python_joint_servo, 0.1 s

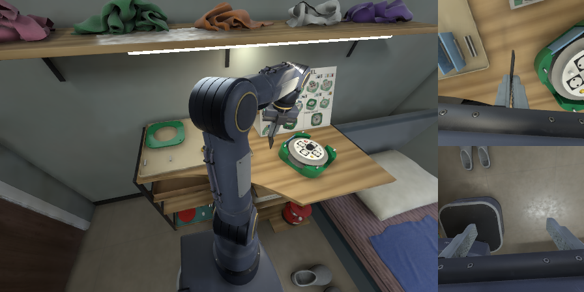R joints -12 -5 -24 109 -23 72 -5, 328 -348 842, 0 0 -100, 0 -100 0, 110. L joints 55 -7 18 92 -14 83 37, 286 467 911, -1 0 -100, 95 -30 -1, 3. Torso joints 296. Base. Head 78 47. Camera -13 78 1309, 14 67 -73, 98 -20 0
right.servo_j([-0.217, -0.084, -0.419, 1.911, -0.396, 1.259, -0.088])
right.gripper.move(0.110)
left.servo_j([0.955, -0.121, 0.321, 1.601, -0.249, 1.452, 0.637])
left.gripper.move(0.003)
torso.move(0.296)
base.move(0.000, 0.000, 0.000)
head.move(1.370, 0.821)

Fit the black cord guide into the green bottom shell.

left.servo_j([0.854, -0.039, 0.427, 1.538, -0.301, 1.493, 0.648])
left.gripper.move(0.000)
head.move(1.369, 0.821)
